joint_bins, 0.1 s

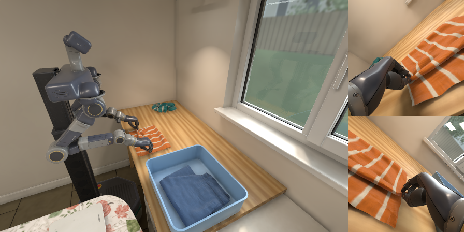R joints -4 -41 5 128 8 -33 -5, 335 -201 837, 28 1 -96, 96 4 28, 0, tips 17 45 122, 23 57 125, 4 52 123, -13 51 122, -27 52 109. L joints -10 -38 -17 126 -36 -40 33, 327 108 835, 28 -2 -96, -96 5 -28, 0, tips 16 -43 124, 22 -53 127, 5 -42 123, -13 -47 122, -27 -49 109. Torso joints 592. Base. Camera 139 -1055 1542, 37 81 -46, 91 -41 0

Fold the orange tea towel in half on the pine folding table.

123 122 132 126 134 137 126 0 128 128 128 128 128 128 128 128 128 128 128 128 128 128 128 129 123 128 127 123 135 131 0 128 128 128 128 128 128 128 128 128 128 128 128 128 128 128 128 128 128 128
